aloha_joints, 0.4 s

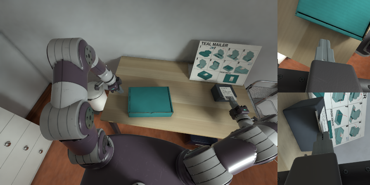R joints 58 78 15 65 -70 -73 -69, 520 -538 823, 98 13 -14, 14 3 99, 0. L joints 13 12 42 96 38 34 -115, 424 194 896, 11 -32 -94, -93 -36 1, 0. Torso joints 680. Base. Camera 13 10 1543, 54 9 -84, 17 -99 0
[0.229, 0.206, 0.737, 1.677, 0.665, 0.587, -2.007, 0.00, 1.006, 1.361, 0.260, 1.130, -1.221, -1.281, -1.210, 0.00, 0.680, 0.000, 0.000, 0.000]

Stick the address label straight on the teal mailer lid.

[0.213, 0.208, 0.737, 1.670, 0.670, 0.581, -2.005, 0.00, 1.041, 1.270, 0.284, 1.215, -1.274, -1.260, -1.219, 0.00, 0.680, 0.000, 0.000, 0.000]
